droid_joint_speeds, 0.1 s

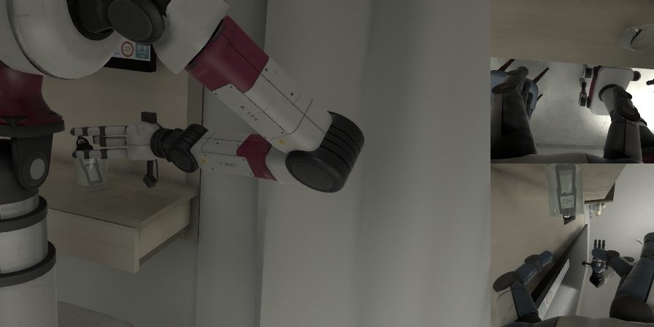R joints 39 45 102 117 13 -4 118, 409 49 144, 28 96 -8, -96 28 -1, 59, tips 0 -39 136, 23 102 129, 0 38 138, -23 102 130. L joints 159 79 35 135 -77 -89 140, 360 350 275, 0 0 -100, 0 -100 0, 126, tips 0 76 145, 23 -74 147, 0 -74 147, -23 -74 147. Torso joints 208. Camera -657 -691 480, 89 36 -29, 39 -92 5

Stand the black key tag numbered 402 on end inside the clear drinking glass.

done
